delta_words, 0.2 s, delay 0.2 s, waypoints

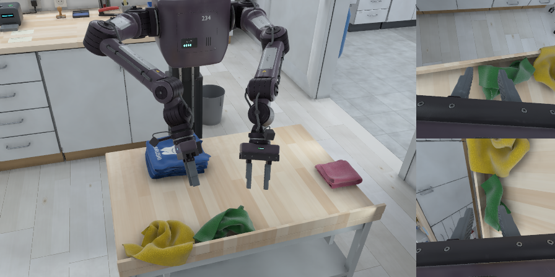R -30 752 871, 26 78 -57, -22 62 76, 40. L 156 749 854, -5 78 -62, -100 -8 -2, 40. Base. Camera 1713, 1 56 83, 100 -2 0

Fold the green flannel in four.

R right 1 tipaway 1 L left 1 down 4 near 1 tipaway 0 B500500500
